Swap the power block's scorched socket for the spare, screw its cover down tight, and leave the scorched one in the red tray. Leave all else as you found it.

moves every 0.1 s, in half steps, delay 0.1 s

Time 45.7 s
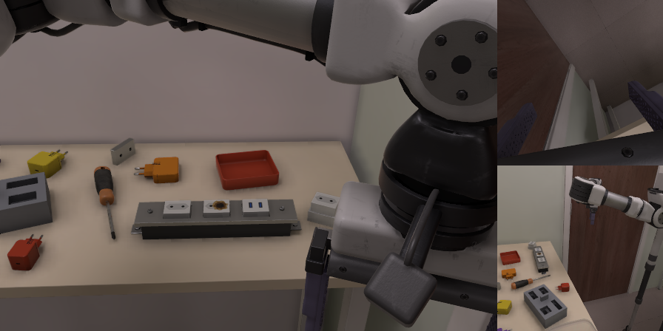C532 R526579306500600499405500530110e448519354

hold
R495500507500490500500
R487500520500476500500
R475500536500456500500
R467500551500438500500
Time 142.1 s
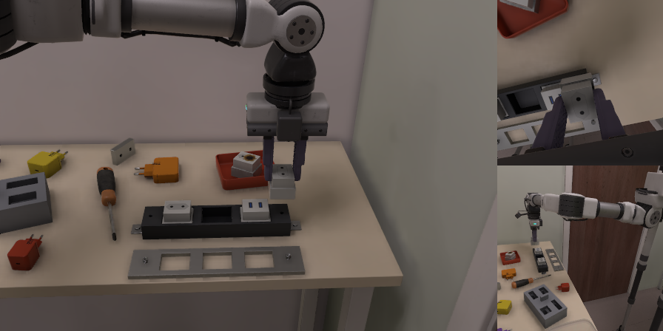C532 R511601399500600501600500496032e425531371

R454500492498578500500
R454500492498578500500
R456500492500580502500
R456500492500580502500
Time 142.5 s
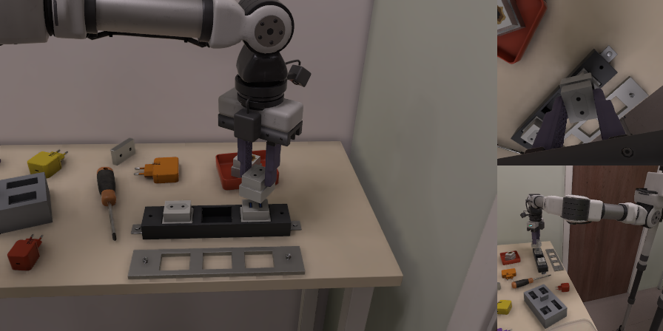C532 R501601397500600500578500438032e413531369

R454500492500580500500
R454502492498578500500
R456510492500576502500
R463520493500568502500
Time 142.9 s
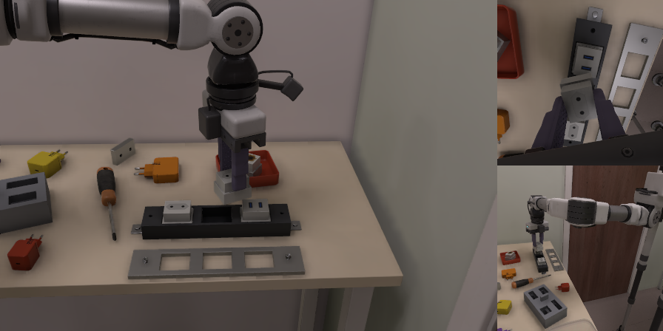C532 R493601396500600500539500408032e406531367

R475534495500544500500
R490540497498520500500
R498528500
R500512500
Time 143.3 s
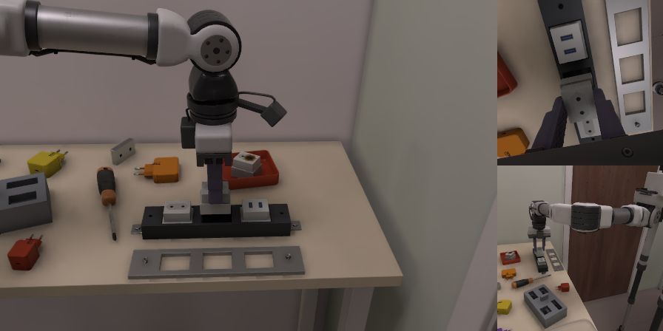C532 R487607395500600500506500400032e402535366

hold
R500500500502500500500
hold
hold
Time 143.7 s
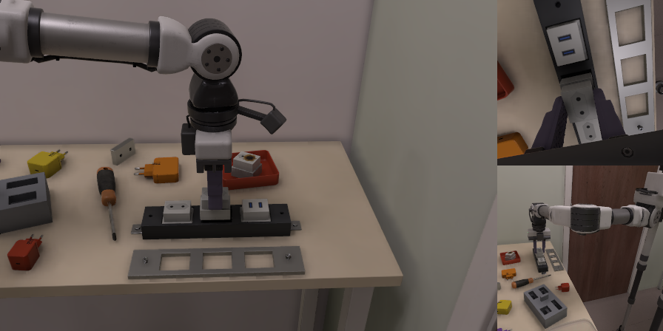C532 R487608395500600500505500400032e402535366

hold
R500502500
R500506500
R500510500
R500508502
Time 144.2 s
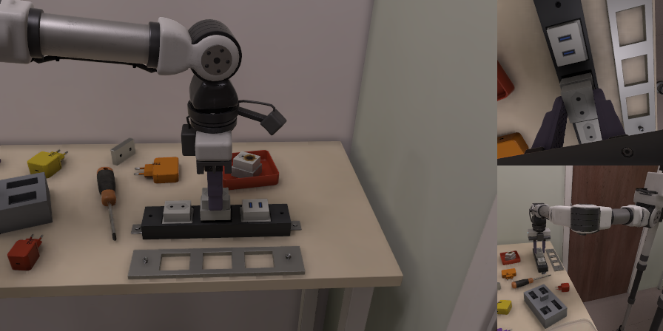C532 R487609395500600500505500400032e402535366

R500506502
R500508500
hold
R498508500
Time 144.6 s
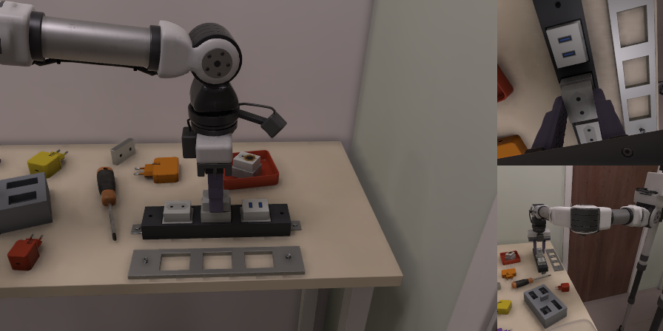C532 R488610395500600500505500400032e402536366

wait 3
R500506500
R500508502
R500510502
hold
hold
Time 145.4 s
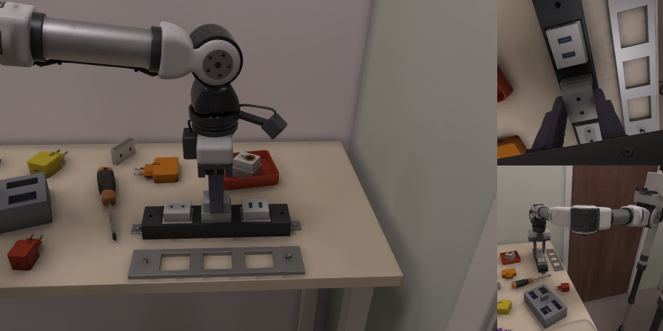C532 R488610395500600500505500400032e402536366

hold
R498516500500500500500
R498530500
R498540500
R498542500
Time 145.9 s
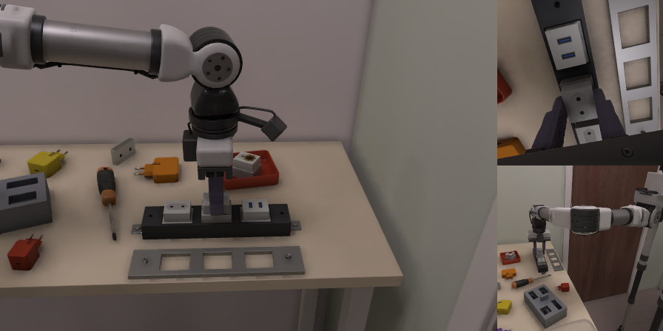C532 R488612395500600500505500400032e402537366

R498540500
R498538502
R498542502
hold
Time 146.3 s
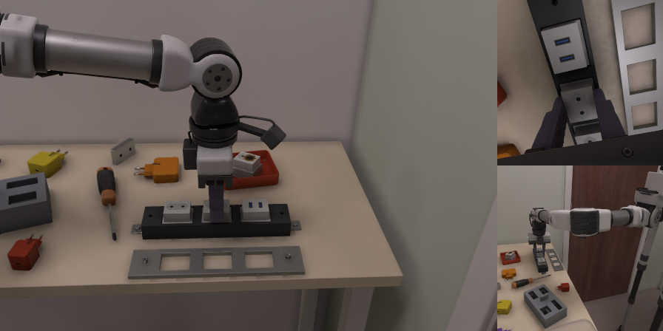C532 R488615395501600500505500400032e403539366

hold
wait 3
R500504502
R500504500500500502520
hold
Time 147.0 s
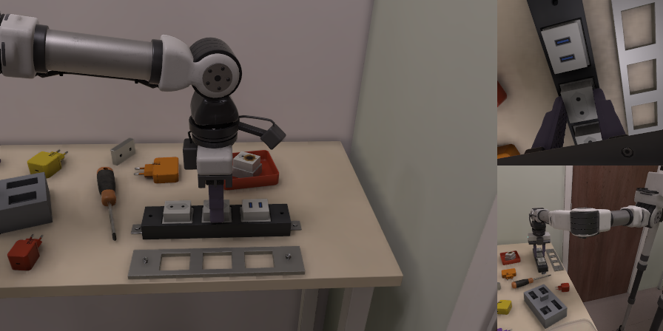C532 R488615395501600500505500400032e403539366

hold
hold
hold
hold
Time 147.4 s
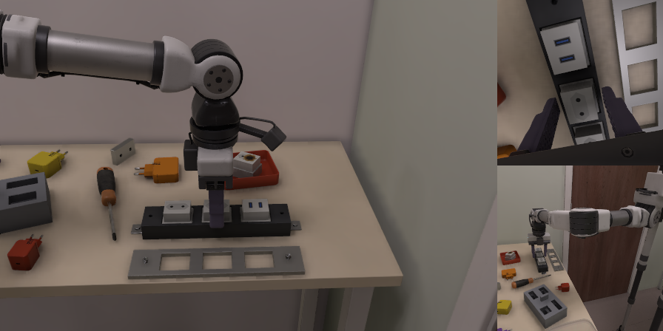C532 R488615395500600500505500400052e403539366

hold
hold
R500480498
R500460488500500500516
R502456455
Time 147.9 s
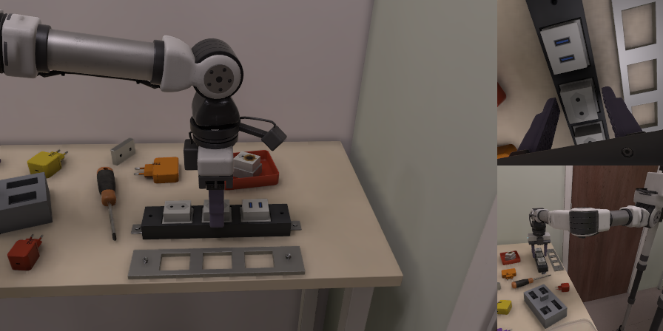C532 R488612395500600500505500400052e402536366

R503470423
R503500409
R502530415
R502548445
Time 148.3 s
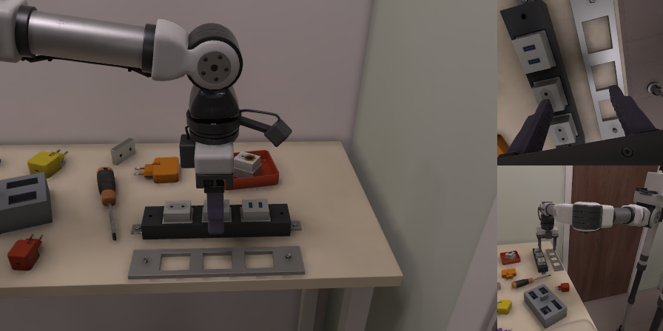C532 R488608382500600500505500400068e400533365

R501546478
R499530496
hold
hold
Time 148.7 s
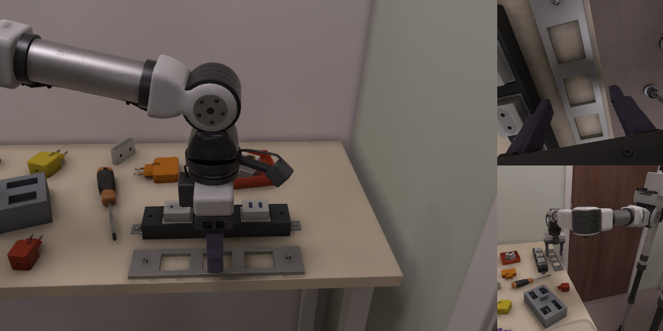C532 R488616374500600500505500400068e400537365

hold
R502512500
R502524500
R502530500
R500526500
